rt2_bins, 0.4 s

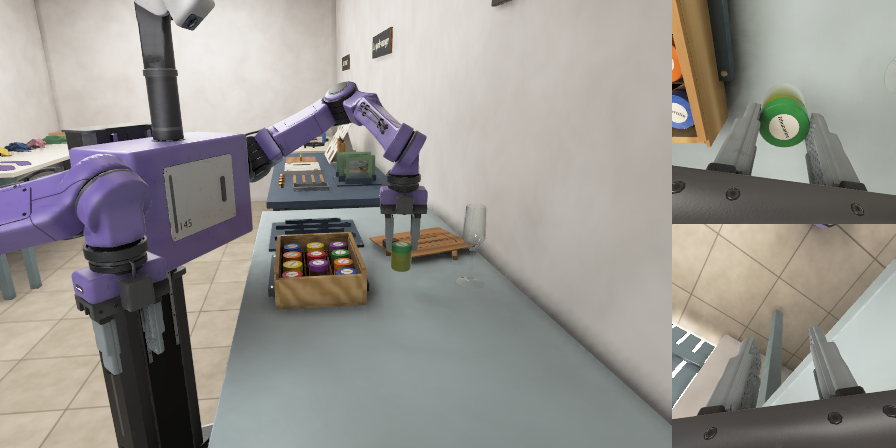R 320 -360 108, 0 0 -100, 24 97 0, 46. L 511 175 105, 0 0 -100, 92 38 0, 43. Base. Camera 773 -690 434, -42 86 -30, 90 43 -1

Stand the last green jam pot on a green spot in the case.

0 128 128 128 128 128 128 130 74 89 144 128 128 141 145 128 128 128
